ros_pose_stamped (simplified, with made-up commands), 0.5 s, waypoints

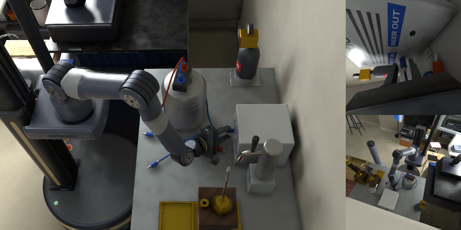R 660 -68 839, 76 59 -28, 1 -44 -90, 31. Base. Camera 534 -818 2097, -6 55 -83, 100 4 -4
pose: {position: {x: 0.6604, y: -0.0685, z: 0.8394}, orientation: {x: -0.769, y: 0.218, z: -0.356, w: 0.485}}
gripper: {position: 0.0314}
base: {forward: 0.0000, left: 0.0000, turn_left: 0.000}

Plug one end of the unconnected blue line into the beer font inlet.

pose: {position: {x: 0.6276, y: -0.0920, z: 0.8444}, orientation: {x: -0.835, y: 0.167, z: -0.419, w: 0.316}}
base: {forward: 0.0001, left: -0.0002, turn_left: 0.000}
